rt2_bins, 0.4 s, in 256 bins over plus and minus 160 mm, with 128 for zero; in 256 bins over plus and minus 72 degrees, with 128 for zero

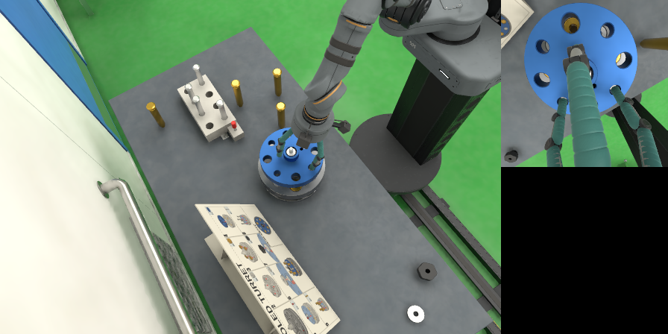R 597 49 147, 17 -7 -98, 13 -99 10, 102. Base. Camera 877 462 1122, -12 -42 -90, -86 49 -11

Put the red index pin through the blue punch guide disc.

0 129 126 155 132 139 127 51 128 128 128
